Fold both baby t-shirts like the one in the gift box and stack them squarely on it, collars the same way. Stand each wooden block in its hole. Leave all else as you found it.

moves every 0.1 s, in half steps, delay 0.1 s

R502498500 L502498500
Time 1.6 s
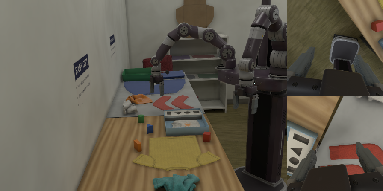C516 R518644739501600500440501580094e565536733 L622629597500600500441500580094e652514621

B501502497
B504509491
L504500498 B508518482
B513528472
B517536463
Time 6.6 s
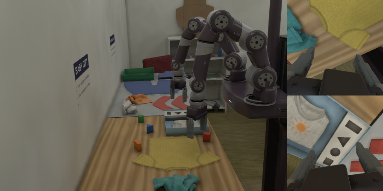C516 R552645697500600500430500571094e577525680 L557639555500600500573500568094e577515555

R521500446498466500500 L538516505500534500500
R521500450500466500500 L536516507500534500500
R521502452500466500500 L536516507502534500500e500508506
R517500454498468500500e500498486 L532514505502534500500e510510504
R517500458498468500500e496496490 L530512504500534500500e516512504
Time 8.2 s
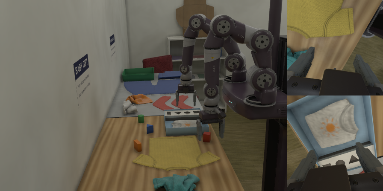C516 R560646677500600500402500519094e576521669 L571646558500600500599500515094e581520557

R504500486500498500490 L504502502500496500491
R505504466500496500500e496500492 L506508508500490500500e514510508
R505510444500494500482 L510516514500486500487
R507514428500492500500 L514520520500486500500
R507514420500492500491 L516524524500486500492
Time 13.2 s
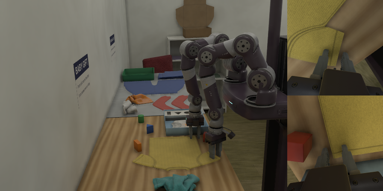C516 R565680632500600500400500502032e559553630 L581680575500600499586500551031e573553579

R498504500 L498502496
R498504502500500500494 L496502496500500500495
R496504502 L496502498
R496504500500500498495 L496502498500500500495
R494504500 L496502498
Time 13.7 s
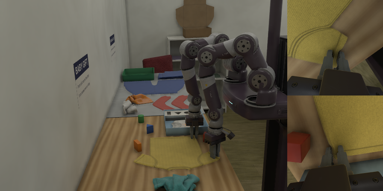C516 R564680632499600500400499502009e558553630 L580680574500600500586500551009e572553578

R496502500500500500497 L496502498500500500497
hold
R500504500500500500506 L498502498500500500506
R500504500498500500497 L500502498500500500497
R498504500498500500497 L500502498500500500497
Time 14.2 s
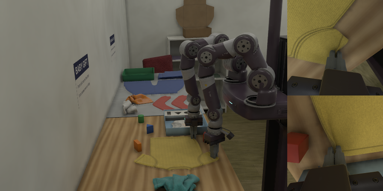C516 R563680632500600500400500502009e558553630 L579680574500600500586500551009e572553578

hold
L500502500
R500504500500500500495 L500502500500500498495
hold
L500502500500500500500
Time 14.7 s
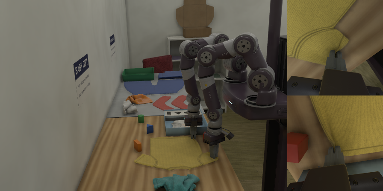C516 R563680632500600500400500502002e558553630 L579680574501600500586499551003e571553577

hold
hold
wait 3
R500500500500500498500 L500494500500504500500
R500496500502500496500 L500484500498510498500
R498492500502500494500 L498478500498512496500
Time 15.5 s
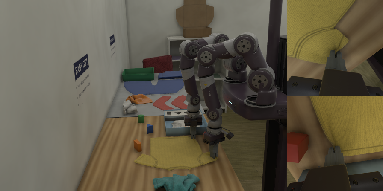C516 R563679632501600500400501502002e558552630 L579678574501600499588500548003e572551577

R498488500502500494500 L496474500498514496500
R498486500502500494500 L492472500500516498500
R498484500502500494500 L488470500500516496500
R494484500502500492500 L482468500498516496500
R490486502502500492500 L476468500498518496500e490470492
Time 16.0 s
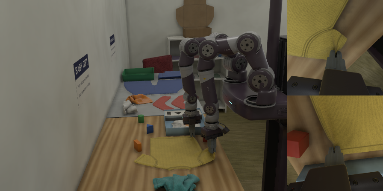C516 R562676632507600502400507502002e558549631 L575671574504600498593497536003e573544575

R488486502502502492500e494494502 L472470500500520496500e482472494
R486488500502502492500e500496502 L468472501500522496500e486474492
R486488498502500490500 L462474501500522496500
R484486500502500490500 L456474503500522494500
R480488500502500490500 L450476503500522494500
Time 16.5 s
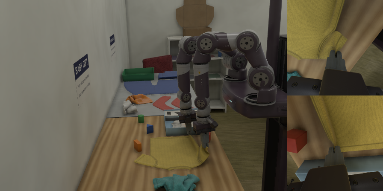C516 R557673632515599503401515503002e558547632 L566663574508600497598493517003e569537573

R478490500502500490500 L448482501500522494500
R478492500502500490500 L444486501500522496500
R478494500502500490500 L442490501502522496500
R476496500502500490500 L440494503502524496500
R476498502502500490500 L442500501502524494500
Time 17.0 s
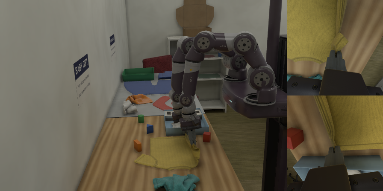C516 R551671632525597505403525503002e555548633 L550660574513599496599487496003e564537570

R478500502502500490500 L444506501502522494500
R480502500502500490500 L446508501502522496500
R482504500502500490500 L448512501502522496500
R482504500502500492500 L454516501504522496500
R482506500502500492500 L460520503504522496500
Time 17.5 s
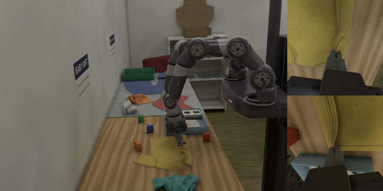C516 R545672632533594507406533503002e552553633 L536663574518598495595482475003e557545569

R486508500502500492500 L464522503504520496500
R490508500500500492500 L468524501502518496500
R492508500500500492500 L474526500502518498500
R492508500502500492500 L482526500504518498500
R494510500502500492500 L486524500504518498500
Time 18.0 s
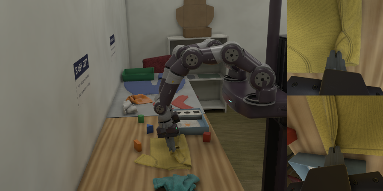C516 R541674632541591508409541504002e549560633 L528670575521598495589479459003e552555569

R496508500502500494500 L490522500504516496500
R500508500500500494500 L494520500502514496500
R502508500500500494500 L496520500502512498500
R500506500 L500516500502510500500
R500502500502500498500 L502508500502506500500
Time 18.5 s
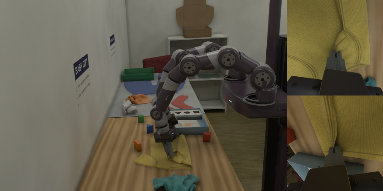C516 R541677632546589508411545504002e548565633 L525676575523597494582477448003e550562569

Le488502504
hold
hold
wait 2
R504498500
hold
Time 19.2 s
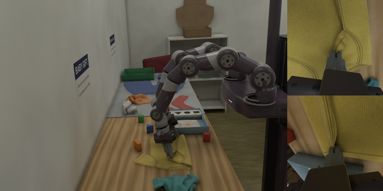C516 R541677632546588509411546504002e548566633 L526677575523597494582477447003e549562570

R504496500
hold
R502498500
L502498500500502500500
R500498500500500500514 L500498500500502500514
R498496500500500500509 L496498502500500500508
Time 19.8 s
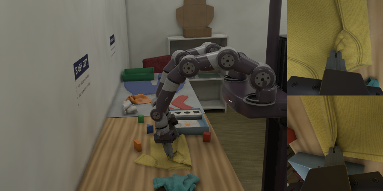C516 R541677632546588509411546504002e548565633 L526676575523597494581477446003e549562570

R494496500498500500511 L494498504500500500508
R492494500 L494498506
R490496502500500502503 L492496508500500502500
R486498500500500506500 L490496510500500504500
R484498500498500508500 L488498512500500506500
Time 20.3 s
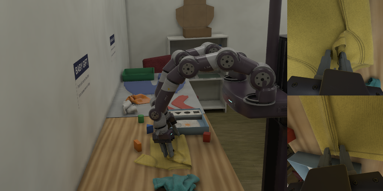C516 R538676632545589508411545504023e548565634 L523676576523597494581478446022e549563571

R482498500498500510500 L486498512502500506500
R480498500498500510500 L484498512502500506500
R480498500498500510500 L482496510500500508500
R476490500496500514503 L480490504500496508504
R474480502496500520500 L476480496502492510500
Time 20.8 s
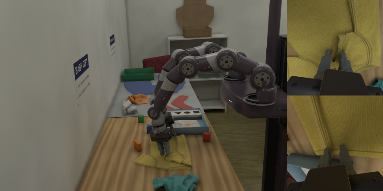C516 R533676632537593507407537503023e548563635 L519676579517598495583483447022e549563572

R470466504496500524500 L470466488502488512500
R466450505496500526500 L468450483502486512500
R466436507496500526504 L466438479502486512504
R466432507494500526500 L466432479502486512500
R470436506494500524500 L468436479502486512500
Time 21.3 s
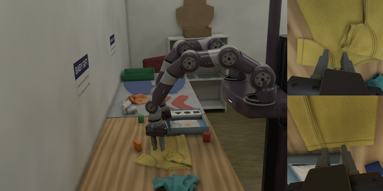C516 R524664634515599503401515502030e553546638 L510664575507600498590493456030e551552567

R474448504496500524500 L474448482500486510500
R482464502498500520500 L482466488500490508500
R494482502 L494484494
R500496500500500502503 L500496498500498502500
hold
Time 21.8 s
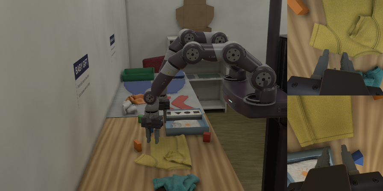C516 R519655635500600500400500502030e557538639 L505655572500600500593500464030e552547565

L502498500500500500500
hold
hold
hold
R490510500 L486512504500506500500
R476524498 L470524508500510500500
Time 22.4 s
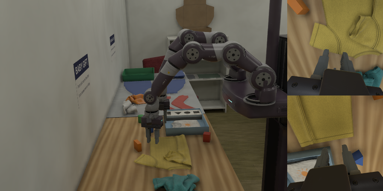C516 R518655634500600500400500502033e556540639 L504655572500600500593500464030e551548565

R464536499 L456536513500512500500
R460542499 L446542515500512502500
R458544499 L444546515500512502500
R460546497 L448546513500512502500
R470542496 L460542509500512502500
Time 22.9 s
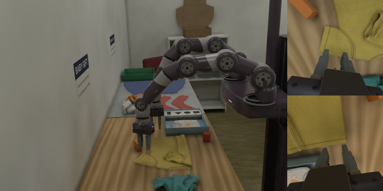C516 R508666634500600500400500502033e549554639 L491666576501600499589499454030e545568567

R482540498 L472540506500512502500
R490534500 L486534504500508502500
R498528500 L498530502
R500524500 L502526500
R502524500 L502524498
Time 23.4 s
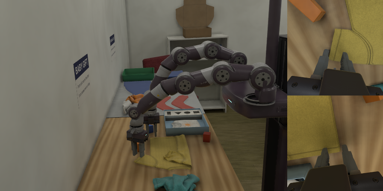C516 R504676634500600500400500502033e547564638 L486676577501600499585499448030e544583567

R502520500 L502520498
R502514500 L502514500
R502506500 L502506500
hold
hold
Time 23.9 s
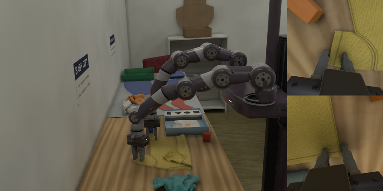C516 R504680634500600500400500502033e547567638 L486680577500600499585499448030e545587567

L502500500
R502500500500500500493 L502502500500500500496
L504502500
R504500498500500500489 L506500498500500500494
R506500498 L508500496
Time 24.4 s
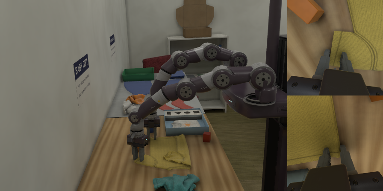C516 R504680634500600500400500502020e547567638 L486680577500600499585499448020e545587567

R508500500500500500495 L510502496500500500494
R512500500 L510502496
R512500500500502500495 L512502494500500500495
R512500500 L512500494
R510502500500500500497 L512502494500500500497
